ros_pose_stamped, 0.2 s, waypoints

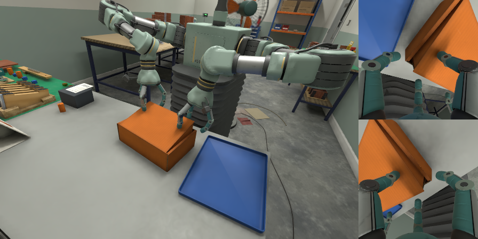R 426 -67 117, 12 16 -98, -93 -33 -17, 85, tips 0 -52 147, 43 25 147, -44 25 147. L 422 148 116, 12 -15 -98, 94 -31 16, 86, tips 0 52 147, 43 -25 146, -44 -25 147. Base. Camera 888 412 476, -69 -47 -55, -60 79 8
right_pose: {position: {x: 0.4262, y: -0.0672, z: 0.1171}, orientation: {x: -0.817, y: 0.568, z: -0.003, w: 0.100}}
right_gripper: {position: 0.0855}
right_thumb: {thumb_x: 0.0000, thumb_y: -0.0518, thumb_z: 0.1472}
right_index: {index_x: 0.0434, index_y: 0.0248, index_z: 0.1469}
right_middle: {middle_x: -0.0439, middle_y: 0.0248, middle_z: 0.1468}
left_pose: {position: {x: 0.4218, y: 0.1479, z: 0.1164}, orientation: {x: 0.808, y: 0.580, z: 0.004, w: 0.097}}
left_gripper: {position: 0.0856}
left_thumb: {thumb_x: 0.0000, thumb_y: 0.0524, thumb_z: 0.1465}
left_index: {index_x: 0.0433, index_y: -0.0248, index_z: 0.1465}
left_middle: {middle_x: -0.0436, middle_y: -0.0247, middle_z: 0.1469}
base: {forward: 0.0000, left: 0.0000, turn_left: 0.000}

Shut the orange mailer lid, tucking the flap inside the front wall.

right_pose: {position: {x: 0.4238, y: -0.0680, z: 0.1148}, orientation: {x: -0.818, y: 0.567, z: -0.001, w: 0.096}}
right_gripper: {position: 0.0853}
right_thumb: {thumb_x: 0.0000, thumb_y: -0.0501, thumb_z: 0.1469}
right_index: {index_x: 0.0442, index_y: 0.0251, index_z: 0.1469}
right_middle: {middle_x: -0.0442, middle_y: 0.0251, middle_z: 0.1468}
left_pose: {position: {x: 0.4198, y: 0.1494, z: 0.1143}, orientation: {x: 0.810, y: 0.578, z: 0.002, w: 0.097}}
left_gripper: {position: 0.0838}
left_thumb: {thumb_x: 0.0000, thumb_y: 0.0492, thumb_z: 0.1465}
left_index: {index_x: 0.0440, index_y: -0.0253, index_z: 0.1465}
left_middle: {middle_x: -0.0434, middle_y: -0.0243, middle_z: 0.1469}
base: {forward: 0.0000, left: -0.0002, turn_left: 0.000}
